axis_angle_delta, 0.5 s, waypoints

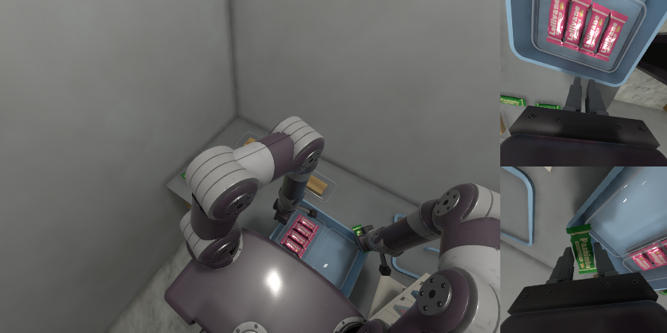R 417 -183 133, 33 0 -94, -73 63 -25, 39. L 311 104 132, 1 -1 -100, -100 -8 -1, 13. Base. Camera 0 41 933, 45 33 -83, 58 -81 0

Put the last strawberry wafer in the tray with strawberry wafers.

right position: -0.8 1.0 0.0; rotation: 0.36 -0.07 -0.93 27.8; gripper: 3.7
left position: -0.2 9.5 0.0; rotation: 0.02 0.02 1.00 18.5
base: 0.0 0.0 0.0
